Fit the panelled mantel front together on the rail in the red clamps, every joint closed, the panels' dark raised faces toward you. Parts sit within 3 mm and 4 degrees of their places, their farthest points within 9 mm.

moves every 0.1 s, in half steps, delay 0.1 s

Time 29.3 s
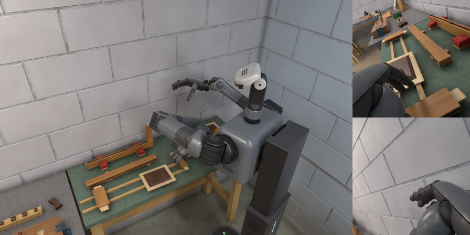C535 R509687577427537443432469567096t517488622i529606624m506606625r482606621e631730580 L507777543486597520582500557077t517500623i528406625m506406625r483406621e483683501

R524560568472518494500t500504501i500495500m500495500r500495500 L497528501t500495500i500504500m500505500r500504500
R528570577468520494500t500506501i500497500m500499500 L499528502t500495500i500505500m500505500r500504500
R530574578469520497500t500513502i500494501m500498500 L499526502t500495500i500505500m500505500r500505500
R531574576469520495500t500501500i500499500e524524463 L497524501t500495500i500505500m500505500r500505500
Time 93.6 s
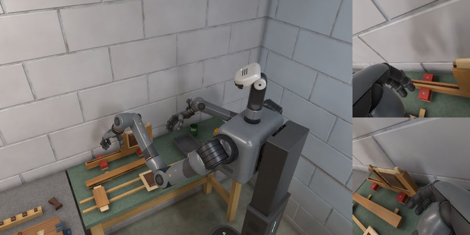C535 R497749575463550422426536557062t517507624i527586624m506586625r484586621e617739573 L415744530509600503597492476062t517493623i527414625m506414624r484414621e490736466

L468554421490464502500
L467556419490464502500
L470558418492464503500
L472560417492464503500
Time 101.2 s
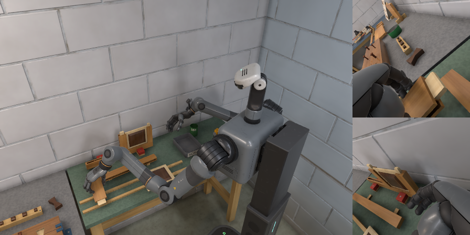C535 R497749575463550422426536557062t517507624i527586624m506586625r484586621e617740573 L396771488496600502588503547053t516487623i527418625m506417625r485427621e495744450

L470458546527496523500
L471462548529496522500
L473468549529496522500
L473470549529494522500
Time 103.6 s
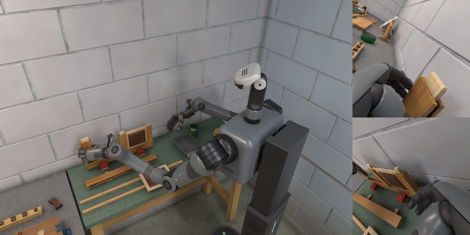C535 R497749575463550422426536557062t517507624i527586624m506586625r484586621e617739573 L376751535444533576580500560053t516487623i527418625m506417625r485427621e498742467

L501506498t507458487r499498500
L503514499
L502518501
L502518501r499501500
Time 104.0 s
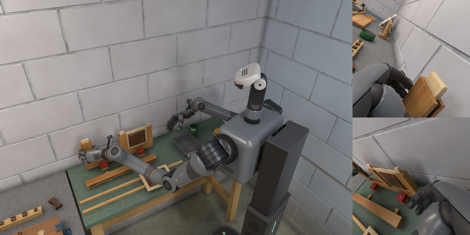C535 R497749575463550422426536557062t517507624i527586624m506586625r484586621e617739573 L376754535445534577581499559053t517487624i527418625m506417625r485426621e498742467

L500516500r499503500
L500520500
L500522500
Lt504458487r499500500
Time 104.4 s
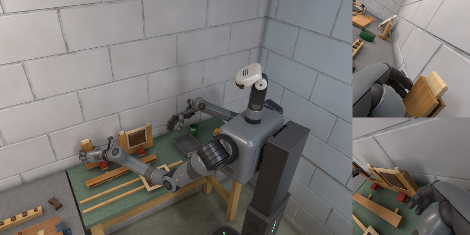C535 R498749575463550422426535558062t517507624i527586624m506586625r484586621e617739573 L376754535445533577581500559053t519487624i527418625m506417625r485427620e498742467

R497502503
hold
L498518499
L498508499
L497496501
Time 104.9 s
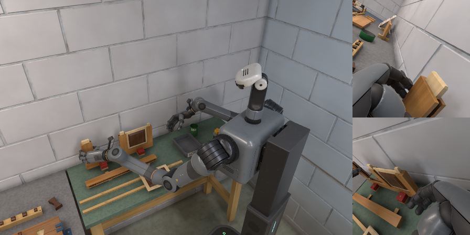C535 R498749575463550422426535558062t517507624i527586624m506586625r484586621e617739573 L376754535445533577581500558053t519487624i527418625m506417625r485427620e498742467

L497486501
L499478502
R501498498 L501480498t504458487r499501500
hold
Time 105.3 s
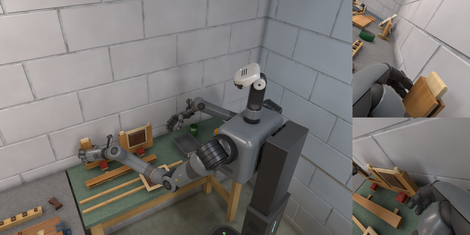C535 R497749576463550422426536557062t517507624i527586624m506586625r484586621e617740573 L376752535445534577581499559053t518487624i527418625m506417625r485427620e498742467

hold
hold
L499502502501500503500
L501504503502502505500
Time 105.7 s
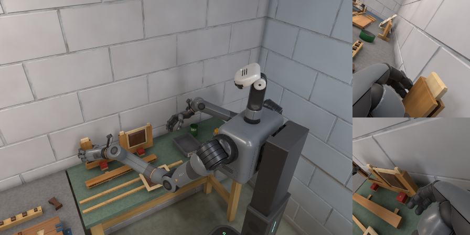C535 R497749575463550422426536558062t517507624i527586624m506586625r484586621e617739573 L376751535445533577581499559053t517487623i527419625m506417625r485427620e498742467

L502508501
L501514498
L501516498
L500518500
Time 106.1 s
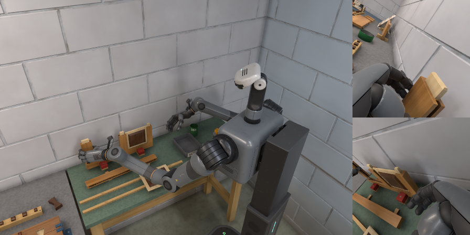C535 R497749575463550422426536558062t517507624i527586624m506586625r484586621e617739573 L376754535445532577582501558053t517487623i527419625m506417625r485427620e498742467

L500518500
R502500501 L502518501
hold
hold
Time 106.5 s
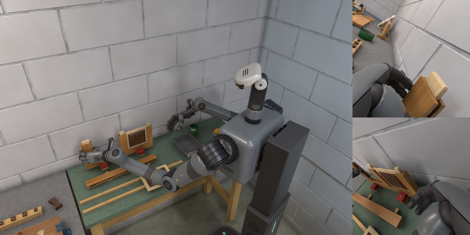C535 R498749575463550422426535558062t517507624i527586624m506586625r484586621e617739573 L376755535445531577582501558053t517487623i527418625m506417625r485427620e498742467

L499514502
hold
hold
L500520500
L500528500
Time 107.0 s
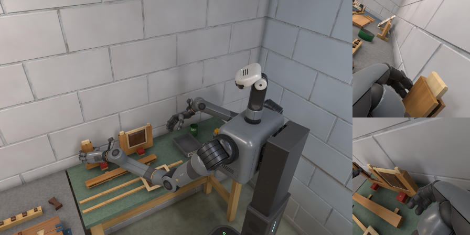C535 R498749575463550422426535557062t517507624i527586624m506586625r484586621e617739573 L376755535445531577582501558053t518487623i527418625m506417625r485427620e498742467

L500536500
L500540500
L499544502
L499544502t502458488r499500501
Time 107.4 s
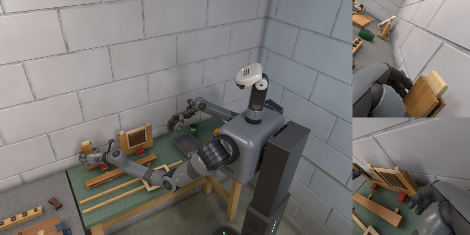C535 R498749575463550422426535558062t517507624i527586624m506586625r484586621e617739573 L376758535444530577581502558053t519487623i527418625m506417625r485428620e497742467

L501538503
Lt501458488r499499501
Lr499498501
hold
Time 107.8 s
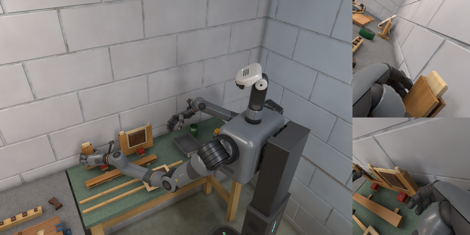C535 R498749575463550422426535558062t517507624i527586624m506586625r484586621e617739573 L376760535444531577581502558053t519487624i527418625m506417625r485427620e497742466

hold
R490488493498498495500t500494500i501506501m500506500r499506500 L501514503501500498500t500478496i499515498m500509498r499499500
R486472483497496488500t500489500i501511501m500512500r499511500 L501504503500500500500t501500500i500500501m500501500r500501500
R478450466498492479500t500488500i501511500m500512500r499512500 L501502503t500501500i500499500m500499500r500499500
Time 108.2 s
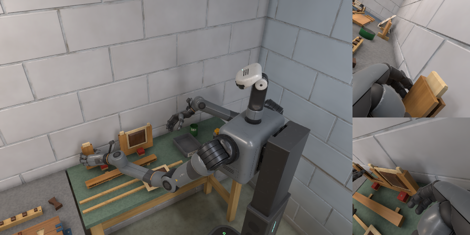C535 R497747574465550421427538557069t517504624i527590625m506589625r484590621e617739573 L376760535444530577581502558054t518487623i527417625m506416625r485427620e497742466

R475436449499490473500 L502500501t500501500i500499500m500499500r500498500
R471430434501492470500 L502500501t500501500i500499500m500499500r500497500
R468432426504494467500 L502500496t500502500i500499500m500498500r500496500
R462444419509498467500 L509496484t499509500i501493500m500492500r499487501
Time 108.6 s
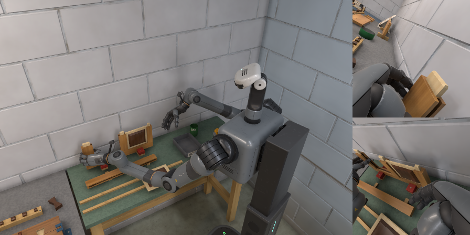C535 R492734562481555419433552552088t517494624i528598625m506599625r483599621e604732579 L376760536444531577582502558059t519490623i527414625m506414625r485425620e498742466

R459460413515500467500 L516494470t499513500i501486500m500486500r498482501
R456482409520502472500 L521496455t499510500i501489500m500490500r499485500
R457502407524504476500 L521498439500498500500t499505500i500497500m500497500
R457524412529506480500 L515508419501496498500t499501500i500503500m500503500r500497500
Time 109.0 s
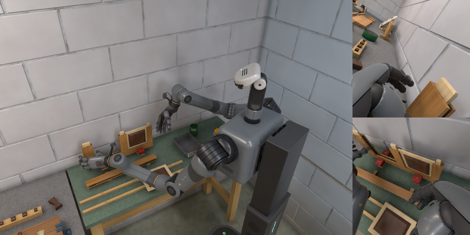C535 R483728544495567426446560559088t517494624i528598625m506599625r483599621e583721580 L380759528444531577581502558083t518502624i528402625m506402625r483407621e502746463

R459542422532508484500 L503514402502494496500e520518437
R463560432533506486500e438472463 L490514392503492495500e510512430
R467574443535504492500e448460474 L484510391503490495500e501504435
R473588459535502496500e457452484 L480506394503490493500
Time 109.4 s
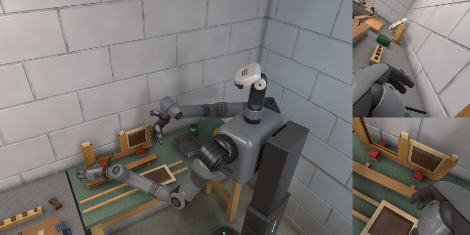C535 R475739528502583444456551574088t517494624i528598625m506599625r483599621e566714573 L380762507442532575579498562081t517502624i528405625m506405625r483405621e507750450

R479594475531500499500e468474479 L480504405502490492500
R484598486528498502500e477502469 L484502429501492494500
R486600492525496503500e483518466 L489500451500494496500
R489596499522494504500e487520470 L496500476
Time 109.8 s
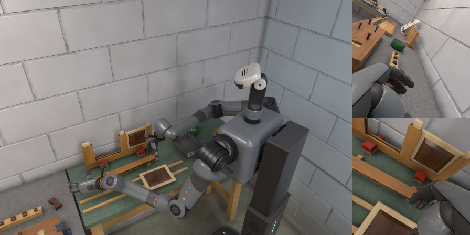C535 R471760523503594465456533584088t517494624i528598625m506599625r483599621e559708567 L376763489439533572574494567081t517502624i528405625m506405625r483405621e506749438

R489588504520494505500e492520474 L499500493
R493568506514496504500
R497546503510496502500
R499522502
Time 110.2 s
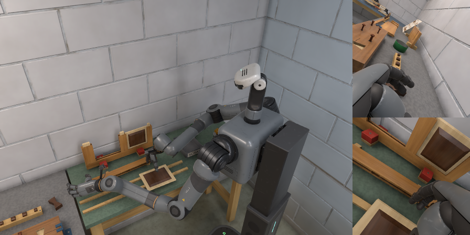C535 R469777524502597478452521585088t517494624i528598625m506599625r483599621e557712561 L375763487439534571574493567081t517502624i528405625m506405625r483405621e506749436

R499506497 L501500498
hold
hold
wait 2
R502500501
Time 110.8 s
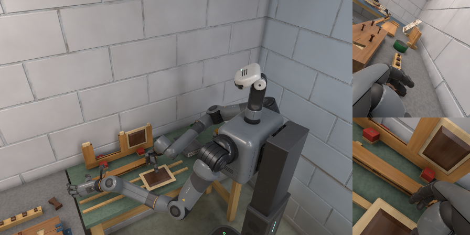C535 R468778523502598479452519585088t517494624i528598625m506599625r483599621e556713560 L376763486438534571574493567081t517502624i528405625m506405625r483405621e506749436

hold
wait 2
R498514499 L515502496503498495500t500495500i500504500m500505500r500505500
R495528496 L532506488507494490500t500489500i499509500m500510500r501510500
R496534494 L555512477511492481500t500488500i499510500m500511500r501511500
